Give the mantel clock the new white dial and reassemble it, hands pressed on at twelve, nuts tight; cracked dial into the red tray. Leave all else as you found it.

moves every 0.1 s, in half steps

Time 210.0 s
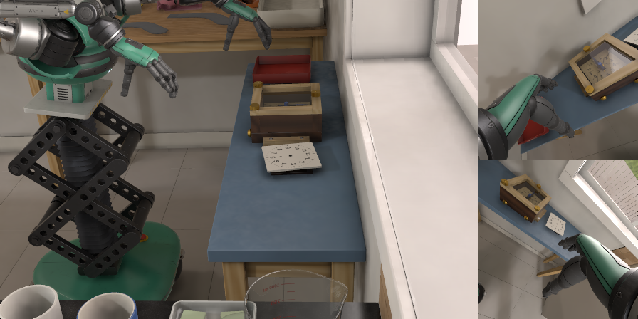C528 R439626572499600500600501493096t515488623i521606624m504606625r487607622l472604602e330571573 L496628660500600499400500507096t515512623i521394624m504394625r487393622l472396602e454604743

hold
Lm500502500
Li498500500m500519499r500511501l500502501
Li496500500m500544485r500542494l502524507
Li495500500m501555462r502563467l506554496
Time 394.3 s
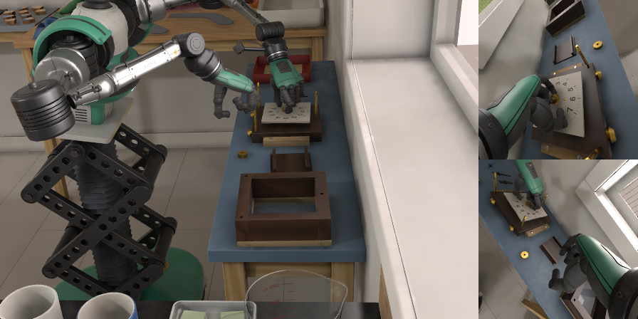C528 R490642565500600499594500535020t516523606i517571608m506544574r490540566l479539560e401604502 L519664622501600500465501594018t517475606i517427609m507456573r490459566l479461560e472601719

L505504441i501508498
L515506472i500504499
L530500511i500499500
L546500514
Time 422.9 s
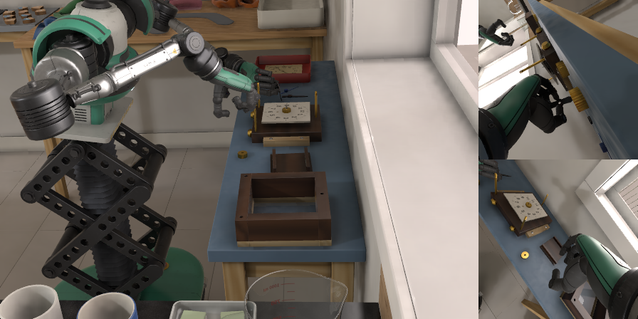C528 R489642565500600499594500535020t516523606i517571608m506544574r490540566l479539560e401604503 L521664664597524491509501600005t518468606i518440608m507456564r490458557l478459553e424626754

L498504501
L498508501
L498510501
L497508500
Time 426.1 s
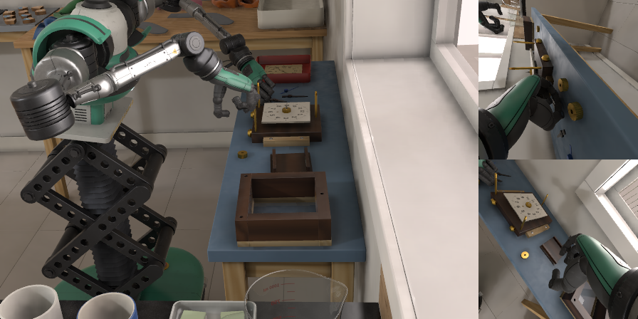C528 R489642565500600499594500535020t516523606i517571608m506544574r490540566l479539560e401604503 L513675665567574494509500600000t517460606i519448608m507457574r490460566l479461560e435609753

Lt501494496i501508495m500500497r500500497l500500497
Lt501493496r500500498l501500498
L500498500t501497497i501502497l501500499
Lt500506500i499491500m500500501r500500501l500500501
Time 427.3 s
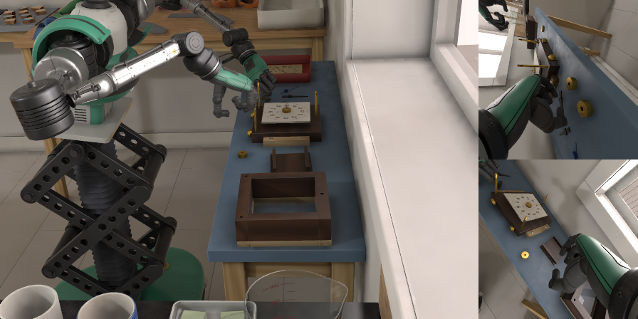C528 R489642565500600499594500535020t516523606i517571608m506544574r490540566l479539560e401604503 L514671665560580494508501600012t518472607i518434608m506457574r490460566l479461559e436608753

L512488498502496530500e533484483
L513488500501496533500e533488483
L510488499503496534500
L511492501503496534500
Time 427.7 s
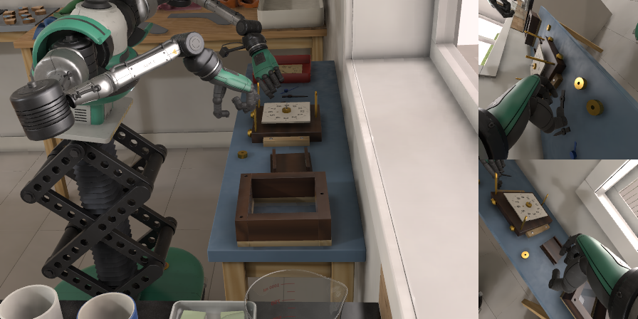C528 R489642565500600499594500535020t516523606i517571608m506544574r490540566l479539560e401604503 L515669665540592497505501600012t518472607i518434608m506457574r490460566l479461559e443605750

L513488500501496533500
L513490500501496533500
L513490500501496533500
L513492500501496533500
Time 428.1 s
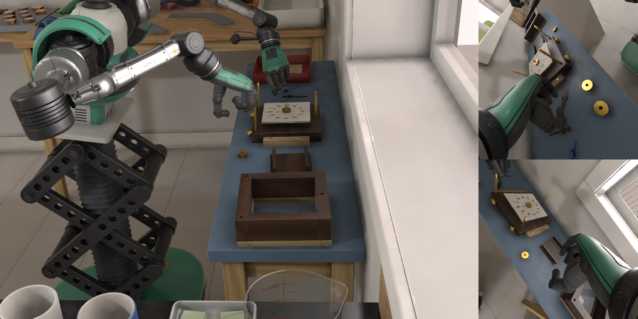C528 R489642565500600499594500535020t516523606i517571608m506544574r490540566l479539560e401604503 L517668665517599499502501600012t518472607i518434608m506457574r490460566l479461559e450604745

L512494498502496530500
L510494499502496527500
L506494500501498517500
hold
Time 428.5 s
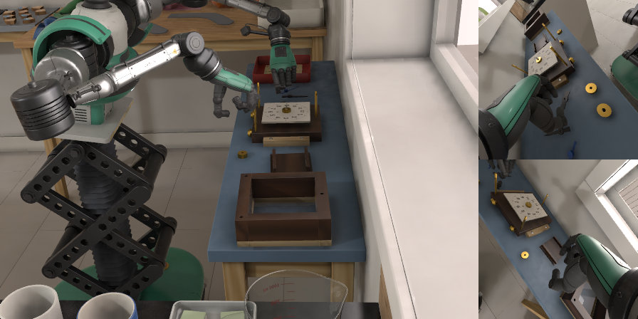C528 R489642565500600499594500535020t516523606i517571608m506544574r490540566l479539560e401604503 L518667665500600500500500600012t518472607i518434608m506457574r490460566l479461559e456604740

hold
hold
L503504497500468500500e488488510
L508508494500438500500
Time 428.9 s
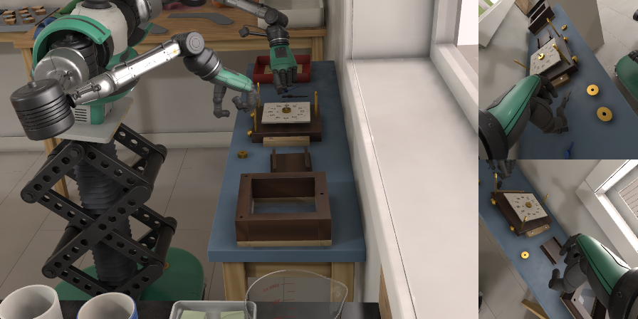C528 R489642565500600499594500535020t516523606i517571608m506544574r490540566l479539560e401604503 L519667665500600500485500599012t518472607i518434608m506457574r490460566l479461559e455603740

L509508495499426498500
L508510494499426498500
L509508492499430498500e491472505
L508506494499438498500
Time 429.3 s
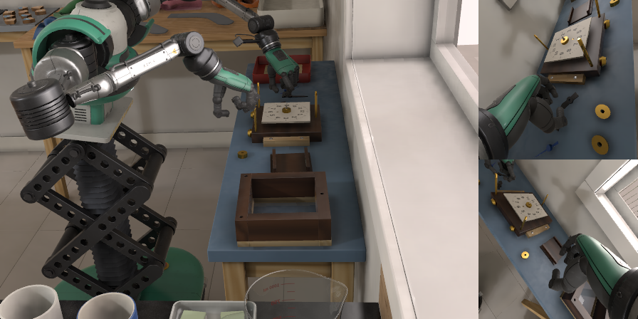C528 R489642565500600499594500535020t516523606i517571608m506544574r490540566l479539560e401604503 L521669664501600500439501579012t518472607i518434608m506457574r490460566l479461559e452598743

L505502496500462500500
L503500497500484500500
L500500500
hold
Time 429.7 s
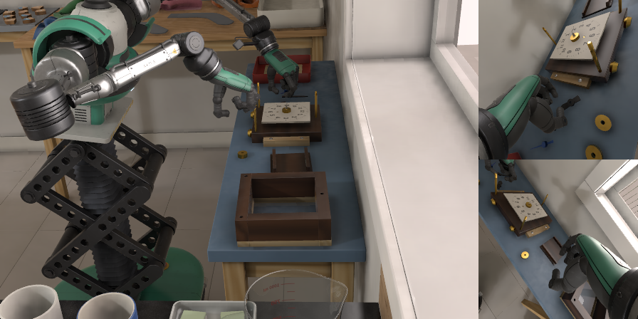C528 R489642565500600499594500535020t516523606i517571608m506544574r490540566l479539560e401604503 L521670663501600500429501571012t518472607i518434608m506457574r490460566l479461559e452597743

L500502500
L500520500
L497536500
L497540500
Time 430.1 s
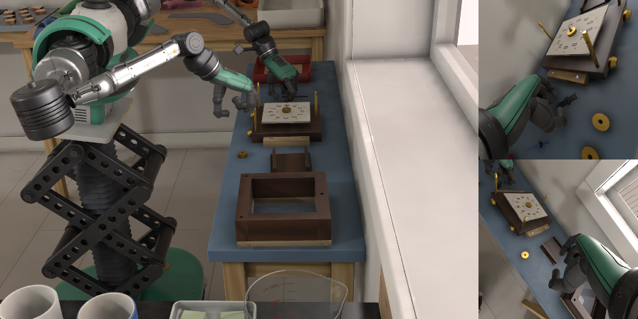C528 R489642565500600499594500535020t516523606i517571608m506544574r490540566l479539560e401604503 L521675663501600500430501571012t518472607i518434608m506457574r490460566l479461559e453598742

L500530500
L500516500
hold
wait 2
Lt500495500i500504501
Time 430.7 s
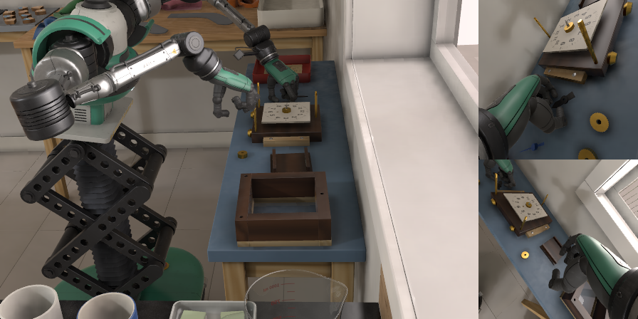C528 R489642565500600499594500535020t516523606i517571608m506544574r490540566l479539560e401604503 L521677663501600500430501571012t517472606i518434607m506457574r490460566l479461559e453599742

hold
Li500504501
Li500504500
Lt500499500i500504500
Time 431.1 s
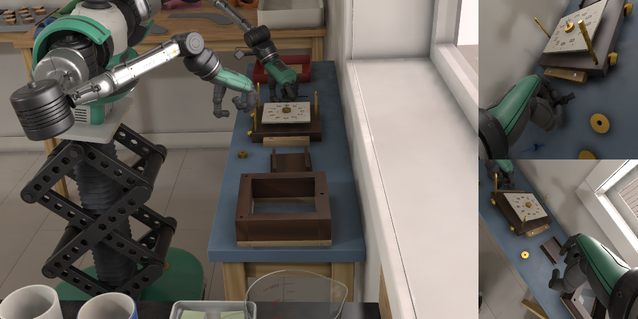C528 R489642565500600499594500535020t516523606i517571608m506544574r490540566l479539560e401604503 L521677663501600499430501571005t517468606i518438607m507457574r490460566l479461559e454599742

Lt500498500i500504500
Lt500497500i500504501
Lt500497500i500504501
Lt500500499i500501499
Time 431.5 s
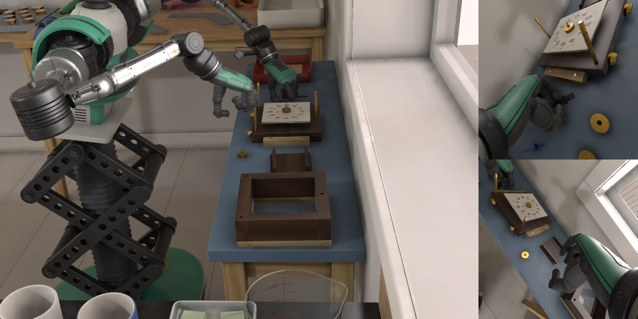C528 R489642565500600499594500535020t516523606i517571608m506544574r490540566l479539560e401604503 L521677663501600499430501571002t517466607i518441608m507457574r490460566l479461559e454599742

Lt500499499m500500497r500500498l500500498
Lr500500497
Lt500498499i500503500m500500497l500500497
Lm500500497r500500497
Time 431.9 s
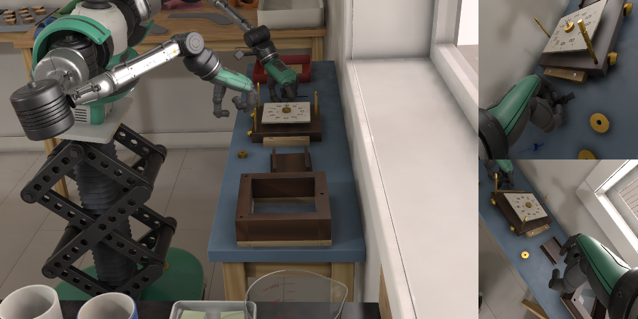C528 R489642565500600499594500535020t516523606i517571608m506544574r490540566l479539560e401604503 L521677663501600499430501571002t517466606i518441607m507457571r490460563l479461557e454599742

hold
Lm500500498r500499498l500499499
L498502504
L498498504
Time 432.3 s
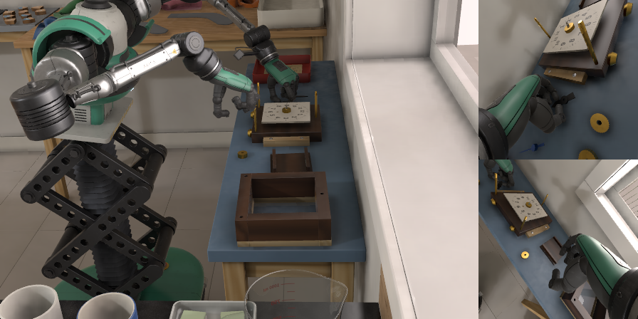C528 R489642565500600499594500535020t516523606i517571608m506544574r490540566l479539560e401604503 L521677663501600499430501571002t517467606i518441608m507457569r490459561l478460556e453599742

L498492501
L500488500
L500484500
L500482500
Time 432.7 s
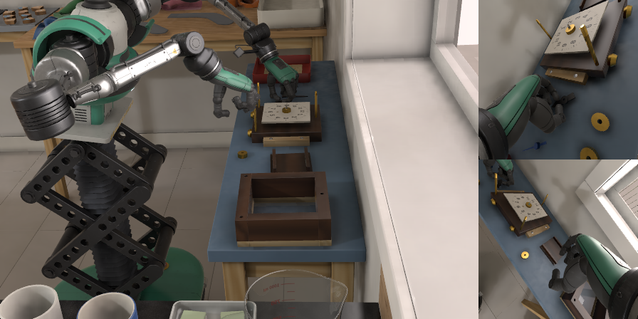C528 R489642565500600499594500535020t516523606i517571608m506544574r490540566l479539560e401604503 L521675663501600500429501571002t517467606i518441608m507457569r490459561l478460555e453599742

L500486500
L500492500
hold
hold
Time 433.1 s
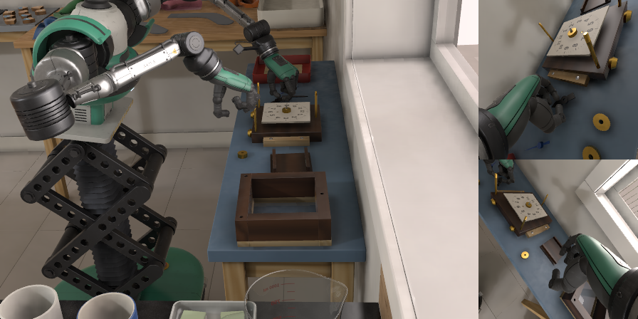C528 R489642565500600499594500535020t516523606i517571608m506544574r490540566l479539560e401604503 L521673663501600500429501571002t517467606i518441608m507457569r490459561l478460555e452598742

hold
L499468493500504500500e500482497
L501434483500508500500
L504416476500512500500
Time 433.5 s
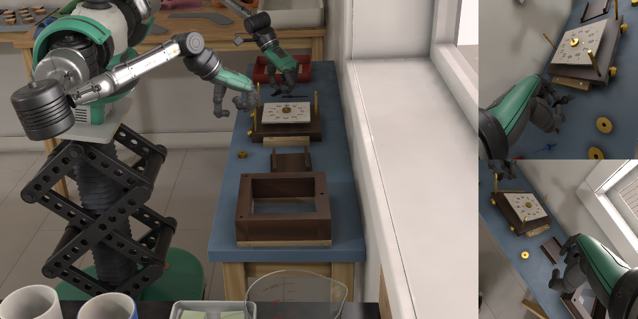C528 R489642565500600499594500535020t516523606i517571608m506544574r490540566l479539560e401604503 L521664661501600500432501574002t517467606i518441608m507457569r490459561l478460555e452595742

L503420469501516502500
L506440454500526500500
L507468440500534500500
L507490434500536500500e544500456
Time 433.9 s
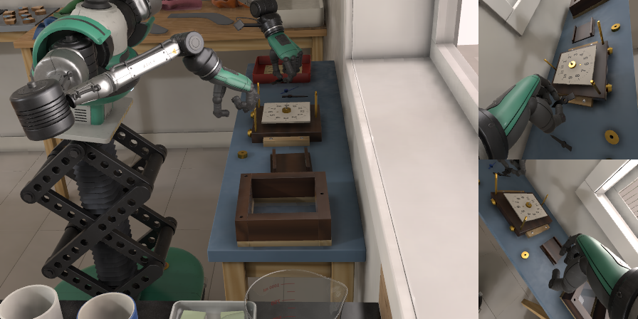C528 R489642565500600499594500535020t516523606i517571608m506544574r490540566l479539560e401604503 L522654651501600500448500586002t517467606i518441608m507457569r490459561l478460555e457593737

L509500433500536500500e544506453
L508504431498536501500e546508446
L506508432498538501500
L506506432500538500500
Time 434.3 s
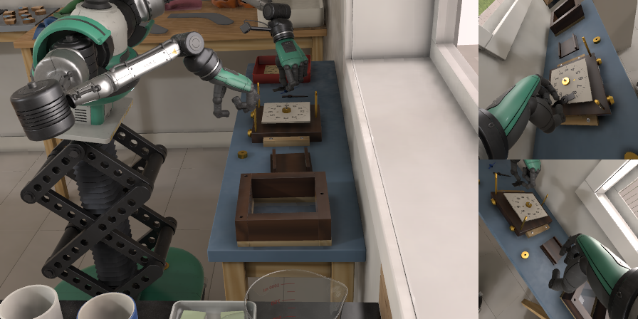C528 R489642565500600499594500535020t516523606i517571608m506544574r490540566l479539560e401604502 L524655636500600500473500596002t517467606i518441608m507457569r490459561l478460555e466594726

L506504432499536498500
L506504432499536498500
L507506434499536498500
L508506441500532500500e528516430
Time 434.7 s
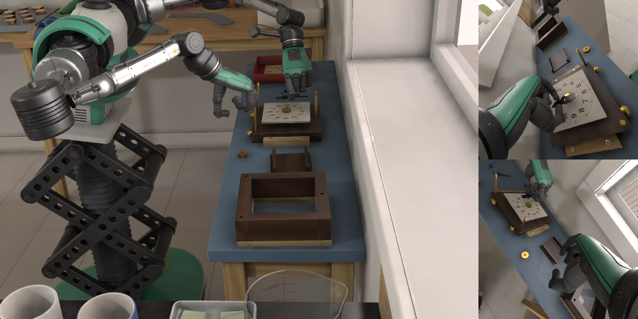C528 R489642565500600499594500535020t516523606i517571608m506544574r490540566l479539560e401604503 L525656622500600500499500600002t517467606i518441608m507457569r490459561l478460555e474600713

L506504451500526500500
L502500472499516498500
hold
hold
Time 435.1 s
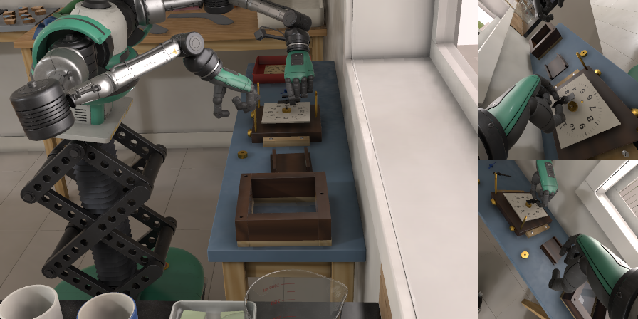C528 R489642565500600499594500535020t516523606i517571608m506544574r490540566l479539560e401604503 L526657617501600499509501600002t517467606i518441608m507457569r490459561l478460555e477601704

hold
hold
hold
L500502506500496500500
L500506513501494502500
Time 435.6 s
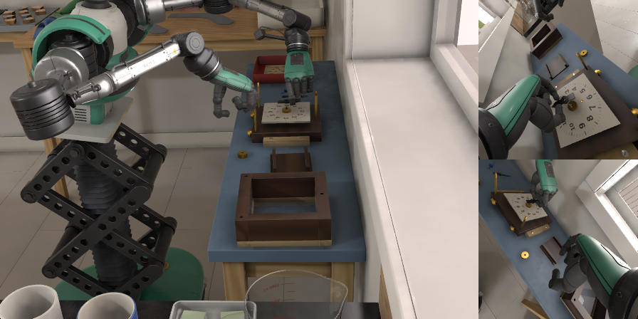C528 R489642565500600499594500535020t516523606i517571608m506544574r490540566l479539560e401604503 L526657617501600499508501600002t517467606i518441608m507457569r490459561l478460555e477601705

L500508513
L499508508
L500508503
L500508500
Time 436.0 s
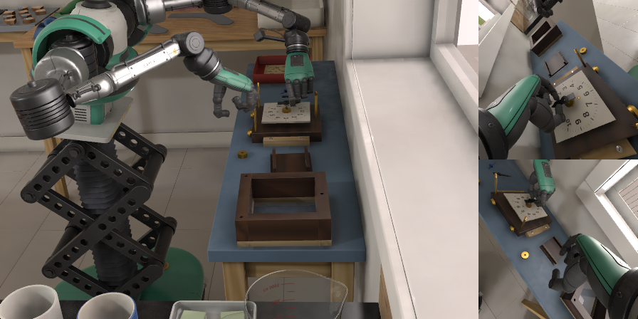C528 R489642565500600499594500535020t516523606i517571608m506544574r490540566l479539560e401604503 L526659619500600500506500600002t517467606i518441608m507457569r490459561l478460555e476602706

L500506500
L500506500
L500506500
L498506501
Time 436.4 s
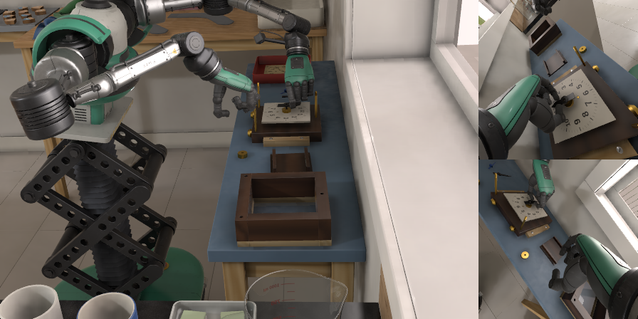C528 R489642565500600499594500535020t516523606i517571608m506544574r490540566l479539560e401604503 L526660619500600500506500600002t517467606i518441608m507457569r490459561l478460555e476603706

L498506501
L500508500
L500508500
L500506500
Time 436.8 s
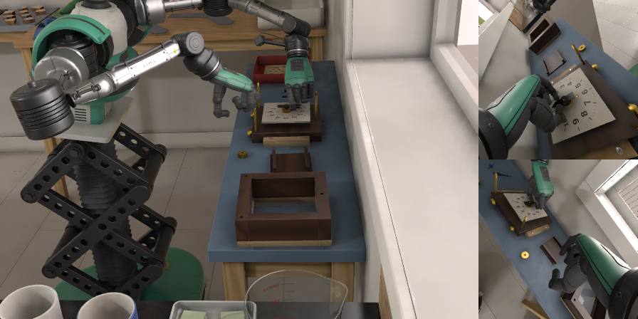C528 R489642565500600499594500535020t516523606i517571608m506544574r490540566l479539560e401604503 L526662619500600500506500600002t517467606i518441608m507457569r490459561l478460555e477604706

L500504500
hold
hold
hold
L500500500
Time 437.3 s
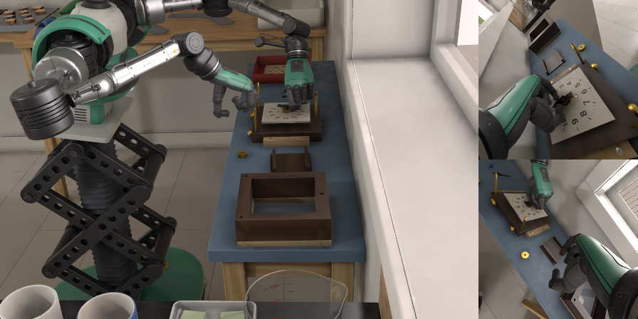C528 R489642565500600499594500535020t516523606i517571608m506544574r490540566l479539560e401604503 L526662619500600500506500600002t517467606i518441608m507457569r490459561l478460555e476604706

L500502500
hold
L503500500
hold
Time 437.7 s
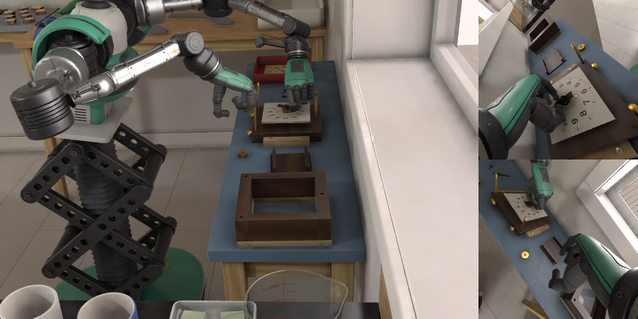C528 R489642565500600499594500535020t516523606i517571608m506544574r490540566l479539560e401604503 L526663619500600500506500600002t518467606i518441608m507457569r490459561l478460555e477604706

L501500502
hold
L498500501
hold
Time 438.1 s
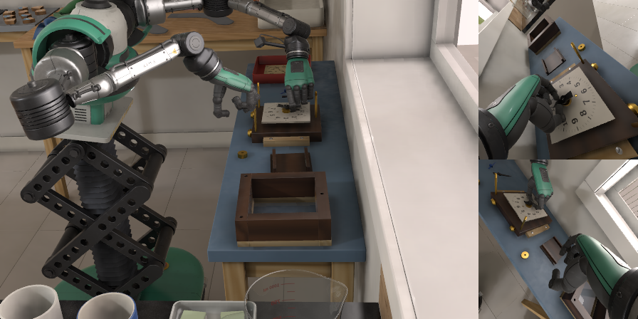C528 R489642565500600499594500535020t516523606i517571608m506544574r490540566l479539560e401604503 L526663619500600500506500600002t518466606i518441608m507457569r490459561l478460555e476604706

hold
L497500500
hold
L499500498
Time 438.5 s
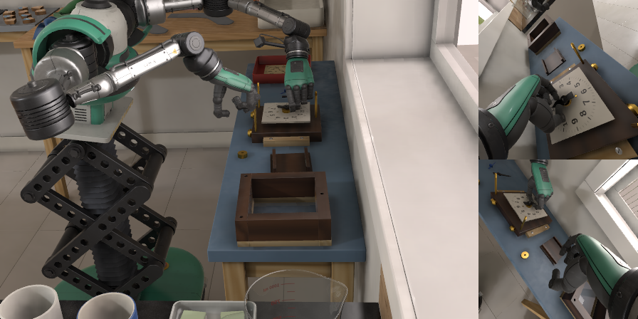C528 R489642565500600499594500535020t516523606i517571608m506544574r490540566l479539560e401604503 L526663619500600500506500600002t517466606i518441608m507457569r490459561l478460555e476604706

hold
L500500497
hold
L502500499
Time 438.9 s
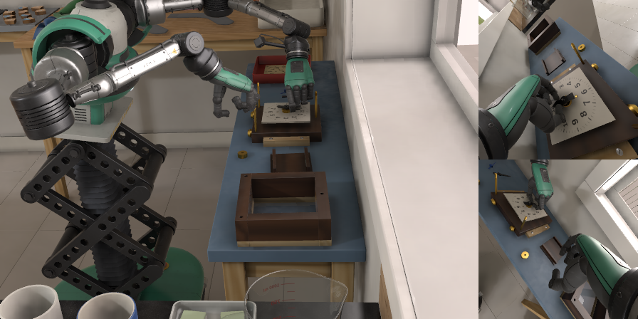C528 R489642565500600499594500535020t516523606i517571608m506544574r490540566l479539560e401604503 L526663619500600500506500600002t517467606i518441608m507457569r490459561l478460555e477604706

hold
L503500500
L501500502
hold
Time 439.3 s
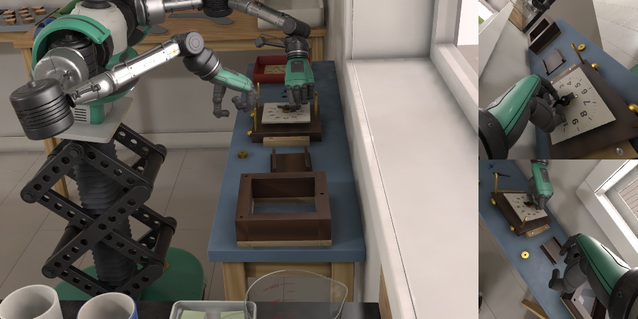C528 R489642565500600499594500535020t516523606i517571608m506544574r490540566l479539560e401604503 L526663619500600500506500600002t518467606i518441608m507457569r490459561l478460555e477604706

L498500501
hold
hold
Lt500499500
